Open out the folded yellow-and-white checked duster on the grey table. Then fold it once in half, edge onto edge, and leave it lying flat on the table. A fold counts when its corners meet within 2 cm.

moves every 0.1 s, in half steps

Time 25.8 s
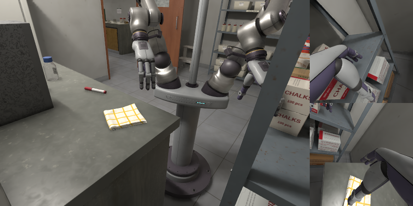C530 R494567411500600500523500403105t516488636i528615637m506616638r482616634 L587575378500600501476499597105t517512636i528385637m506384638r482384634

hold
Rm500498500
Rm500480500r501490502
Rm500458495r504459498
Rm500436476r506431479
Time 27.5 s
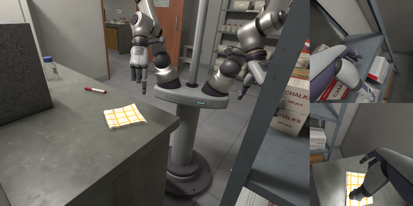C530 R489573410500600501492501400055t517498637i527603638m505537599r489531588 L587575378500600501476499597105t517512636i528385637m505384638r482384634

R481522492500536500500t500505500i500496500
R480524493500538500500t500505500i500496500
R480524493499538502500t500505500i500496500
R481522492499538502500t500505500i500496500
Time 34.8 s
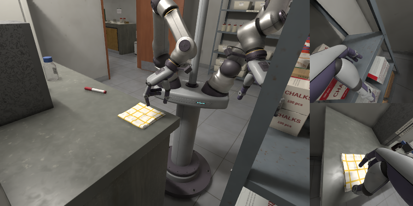C530 R505591411501600500402501483033t516513637i526589638m505536598r489530588 L587575378500600501476499597105t517512636i528385637m505384638r482384634

R507498501503508500500
R503500500502502501500
hold
hold
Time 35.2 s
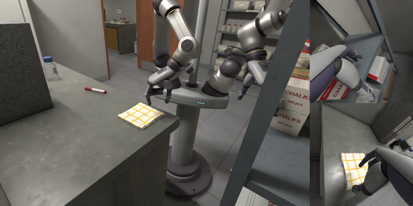C530 R506590411501600500401501486033t516513637i526589638m505536598r489530588 L587575378500600501476499597105t517512636i528385637m505384638r482384634

R500514500
R500528500500502500500
R500540500
R502546501500502500500
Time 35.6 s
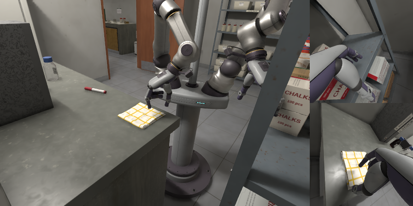C530 R506596411501600501401501487033t516513637i526589638m506536598r489530588 L587575378500600501476499597105t517512636i528385637m505384638r482384634

R500542503
R500532500
R500522500
R500514500t501504500i500497500
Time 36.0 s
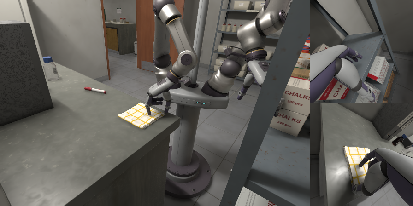C530 R506603412501600501401501488033t516513637i526589638m505536598r489530588 L587575378500600501476499597105t517512636i528385637m506384638r482384634

R498506499t500506500i499495500
R496502499t500506500
R496502499t500504500i500495500
R496502499t500503500i499495500
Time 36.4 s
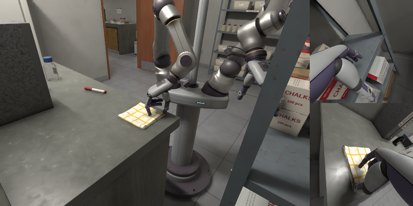C530 R506604411501600500401501488025t516519637i526585638m506536598r489530588 L587575378500600501476499597105t517512636i528385637m505384638r482384634

R494500500t500503500
R494500500t500504500i499495500
R494502500t500504500i499495500
R496502499t500504500
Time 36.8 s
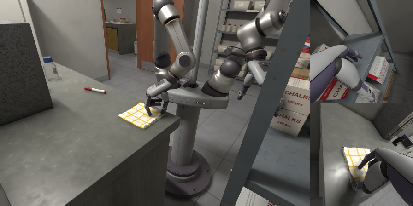C530 R505604411501600500401501488018t516523637i525579638m506536598r489530588 L587575378500600501476499597105t517512636i528385637m506384638r482384634

R496500499t500504500i500495500
R496500499t500505500i499495500
R494502500t500505500i500495500
R496502499t500505500i500495500
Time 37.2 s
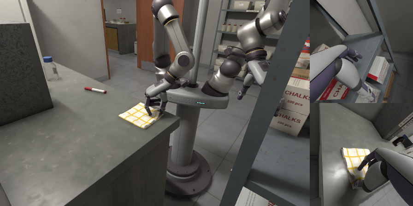C530 R503604411501600500401501488011t517528637i525574638m506536598r489530588 L587575378500600501476499597105t517512636i528385637m506384638r482384634

R496500499t500505500i500495500
R496500499t500505500i500495500
R494502500t500505500i500495500
R494502500t500505500i500495500
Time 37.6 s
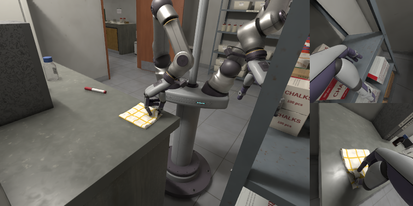C530 R502604411501600500401501488002t517534637i524569638m505536598r489530588 L587575378500600501476499597105t517512636i528385637m505384638r482384634

R496500499t500505500i500495500
R496500499t500505500i500495500
R494502500t500506500i500494500
R494502500t499506500i499494500
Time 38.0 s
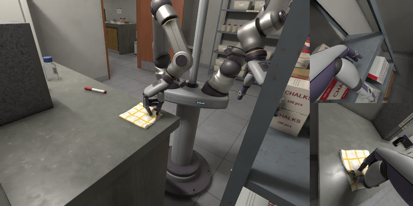C530 R501604411501600500401501488000t517538638i523563638m505537599r489530588 L587575378500600501476499597105t517512636i528385637m506384638r482384634

R496500499t499507499i499494500
R496500499t499508499i499494499
Rt499509499i499493499
Rt499509499i499494498
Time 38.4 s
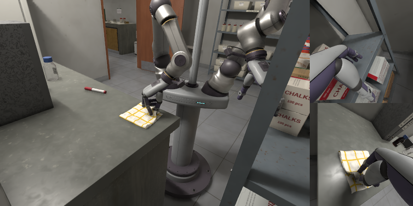C530 R500604411501600500401501488000t517540638i523558639m505537599r489530588 L587575378500600501476499597105t517512636i528385637m506384638r482384634

hold
Rt500512496i500492497m500498498r500500499
Rt500517494i499487495m500498495r500499495
Rt501520493i499483494
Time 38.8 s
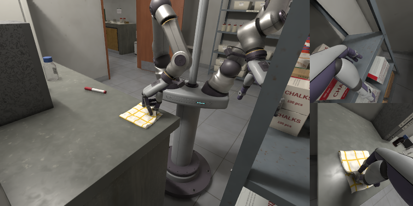C530 R500604411501600500401501488000t517541638i523557639m506537598r489530585 L587575378500600501476499597105t517512636i528385637m506384638r482384634

Rm500498495r500499495
R498500499m500498495r500499495
R495492496t501521493r500499495
R494484492m500498495r500499495
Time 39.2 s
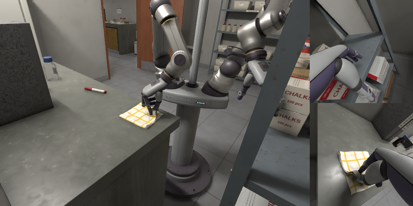C530 R500603410501600501401501488000t517541639i523556638m506537597r489529579 L587575378500600501476499597105t517512636i528385637m505384638r482384634

R490476487m500498495r500499495
R489472485m500498495r500499495
R490474487m500498495r500500495
R493482489m500498495r500500495
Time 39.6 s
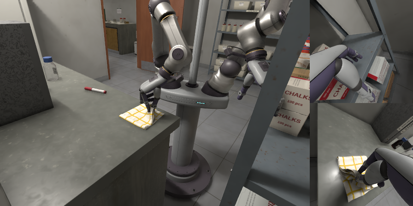C530 R498597407501600501401502488000t517541639i523556638m506536595r489528573 L587575378500600501476499597105t517512636i528385637m506384638r482384634

R495490493m500498495
Rm500498495
Rm500498495
Rm500498495
Rm500498495
R503504503t502532487i498473486m500498495r500501501
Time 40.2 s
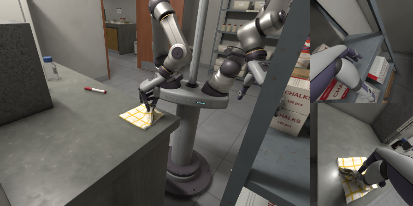C530 R497596407501600500401501488000t517541639i523556638m505535591r489528570 L587575378500600501476499597105t517512636i528385637m505384638r482384634

R506510508500500497500t505545477i497461475m500498495
R509518511t505548475i496458472m500499495
R512522513501500496500t505548474m500499495r500500499
R514524514501500496500m500499495
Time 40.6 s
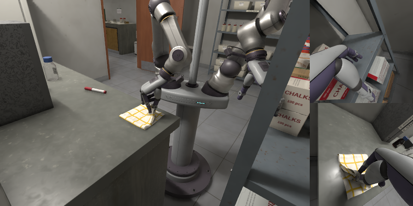C530 R499600409503600501401503488000t517542638i523556638m506534589r489529572 L587575378500600501476499597105t517512636i528385637m505384638r482384634

R510524513m500499495
R506518508500500497500m500499495
R503514505m500499496
R502508501500500500500t505540480i497465479m500499497r500500501
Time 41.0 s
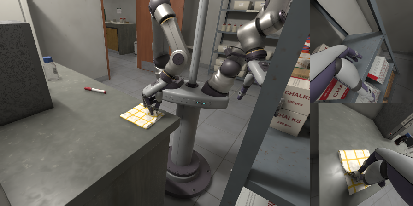C530 R501604411505600500401505488000t516542638i523556638m505534587r489528571 L587575378500600501476499597105t517512636i528385637m506384638r482384634

R502504501500500503500t502512494i499491494m500500503r500500508
R503504503t500482500i502522501m500500508r500501510
R504504501500500503500t501476499i503529500m500501508r500502510
R504504501t500468499i503535499m500501507r500502510
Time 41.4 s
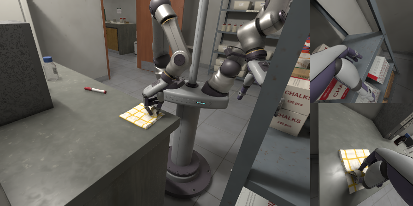C530 R502604411504600500401504488004t517531638i524568638m505533592r489529580 L587575378500600501476499597105t517512636i528385637m505384638r482384634

R504504501t500481499i503530498m500503506r500502508
R503504500502500501500t500493499i502521497
R503502500i501512498
R502502501t500502500
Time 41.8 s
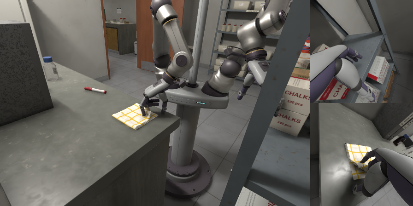C530 R502604411502600501401503488038t517513636i527599635m506536598r489531588 L587575378500600501476499597105t517512636i528385637m506384638r482384634

R502500501i500500501
R503500500499500502500i500496502
R504500501i499494502
R504500501i499492502
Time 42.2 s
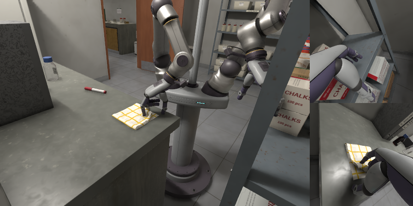C530 R503604411502600500401502488036t517514637i527598637m506536598r489531588 L587575378500600501476499597105t517512636i528385637m505384638r482384634

Ri499492501
R503502500i499492501
R504502501i499493501
R504502501i500494500
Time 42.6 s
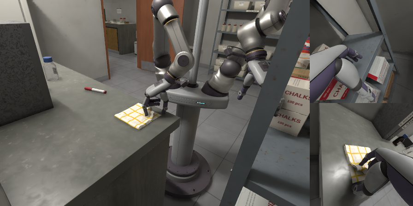C530 R504604411501600500401501488032t517514637i526590638m506536598r489531588 L587575378500600501476499597105t517512636i528385637m505384638r482384634

R504504501i500495500
R504504501
R504504501
R503498500
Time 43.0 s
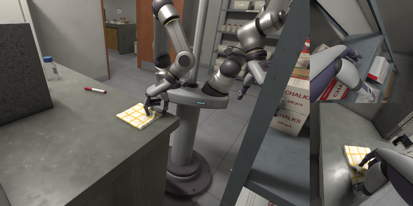C530 R504604411501600500401501488030t517515637i526587638m506536598r489531588 L587575378500600501476499597105t517512636i528385637m506384638r482384634

R503486500
R503470500
R503456500i500502500
R504450501
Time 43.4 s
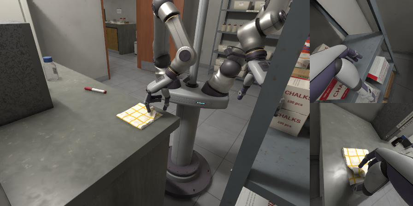C530 R505598411502600500401502488030t517515637i526585638m505536598r489531588 L587575378500600501476499597105t517512636i528385637m505384638r482384634

R506450502502500501500
R506464500i500501500
R501486498i500501500
hold
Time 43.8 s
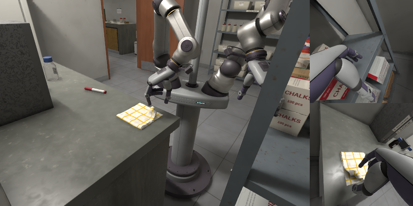C530 R506591412501600501401501488031t517515637i526587638m505536598r489531588 L587575378500600501476499597105t517512636i528385637m506384638r482384634

R500500500
Rt500501500i500499500
R496506499500498500500t500506500i500494500
R485512496500496500500i499493500
R477520493500494500500i500496500m500500499r500499499
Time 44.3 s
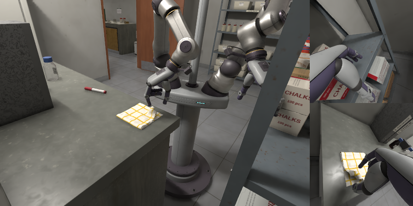C530 R504592411501600501401501487024t517519637i525583638m506536598r489531588 L587575378500600501476499597105t517512636i528385637m506384638r482384634

R472526492498494499500t500501500i500498500m500500501r500499500
R478528495498494499500t500503500i500495500
R488526498t500503500m500500501r500500501
R497522500t500504500
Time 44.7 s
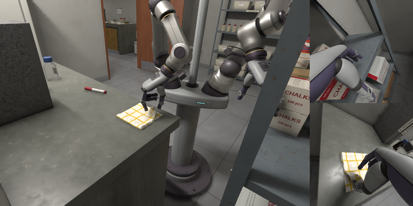C530 R500598410502600500402502483019t517522637i525578638m506536599r489530588 L587575378500600501476499597105t517512636i528385637m505384638r482384634

R498516499t500501500i500498500
R500510500t500506499i500493498m500499497r500500498
Rt499502500i500501500m500500499r500501500
Rt500503500i500498500r500500499
